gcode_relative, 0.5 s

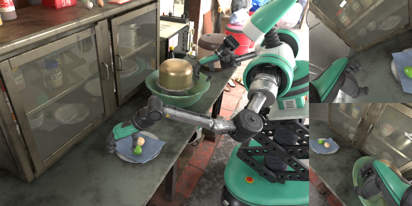R 427 133 229, 1 19 -98, 96 27 6, 34, tips 15 22 124, 21 72 125, 4 72 125, -13 72 122, -27 74 109. L 514 723 191, 6 4 -100, -93 -37 -8, 54, tips 15 -12 124, 21 -81 126, 4 -81 126, -12 -82 122, -27 -84 109. Camera 68 1288 841, 41 -73 -54, -87 -49 0

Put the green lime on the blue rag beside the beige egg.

M2
